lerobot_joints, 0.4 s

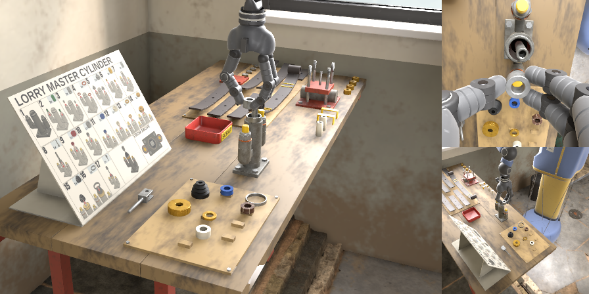R joints 120 29 -122 108 -67 19 7, 740 -135 196, 0 -1 -100, -93 36 -1, 19, tips 0 -21 176, 15 20 178, -15 20 178. Torso joints 684. Base. Camera 775 1105 629, 2 -91 -41, -100 -3 2
{"j1.pos": 120.1, "j2.pos": 28.7, "j3.pos": -122.0, "j4.pos": 108.2, "j5.pos": -66.8, "j6.pos": 19.2, "j7.pos": 7.1, "grip.pos": 12, "thumb_x.pos": 0.0, "thumb_y.pos": -21.3, "thumb_z.pos": 176.5, "index_x.pos": 15.2, "index_y.pos": 20.1, "index_z.pos": 178.4, "middle_x.pos": -15.2, "middle_y.pos": 19.9, "middle_z.pos": 178.4, "t1.pos": 683.8, "forward.pos": 0.0, "left.pos": 0.0, "turn_left.pos": 0.0}

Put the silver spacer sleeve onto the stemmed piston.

{"j1.pos": 120.9, "j2.pos": 30.2, "j3.pos": -122.2, "j4.pos": 109.2, "j5.pos": -67.7, "j6.pos": 19.6, "j7.pos": 6.3, "grip.pos": 3, "thumb_x.pos": 0.0, "thumb_y.pos": -15.7, "thumb_z.pos": 174.8, "index_x.pos": 15.2, "index_y.pos": 15.5, "index_z.pos": 177.1, "middle_x.pos": -15.2, "middle_y.pos": 15.5, "middle_z.pos": 177.1, "t1.pos": 683.9, "forward.pos": 0.0, "left.pos": -0.1, "turn_left.pos": 0.0}
